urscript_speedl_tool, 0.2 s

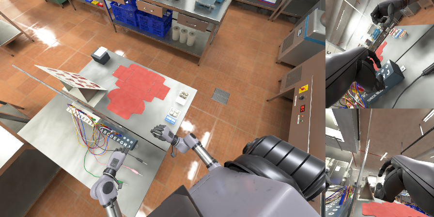R -70 686 107, -93 28 24, -16 -89 42, 8, tips 15 30 108, 22 63 109, 5 43 74, -11 40 66, -27 38 60. L -248 760 -8, -8 90 43, -47 34 -81, 8, tips 15 -30 108, 22 -63 109, 5 -44 74, -11 -40 66, -27 -37 59. Base. Head -34 69. Camera 861, 0 93 36, 100 0 0

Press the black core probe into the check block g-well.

speedl(in_tool([0.000, 0.000, 0.000, 0.00, 0.00, 0.00]), a=5) # right
rq_move(233) # right
set_thumb([0.000, 0.000, 0.000]) # right
set_index([0.000, 0.000, 0.000]) # right
set_middle([0.000, 0.000, 0.000]) # right
set_ring([0.000, 0.000, 0.000]) # right
set_little([0.000, 0.000, 0.000]) # right
speedl(in_tool([0.074, 0.040, 0.003, -0.40, 0.72, -0.40]), a=5) # left
rq_move(233) # left
set_thumb([0.000, 0.000, 0.000]) # left
set_index([0.000, 0.000, 0.000]) # left
set_middle([0.000, 0.000, 0.000]) # left
set_ring([0.000, 0.000, 0.000]) # left
set_little([0.000, 0.000, 0.000]) # left
set_base([0.000, 0.000, 0.00])
set_head([0.00, 0.00])
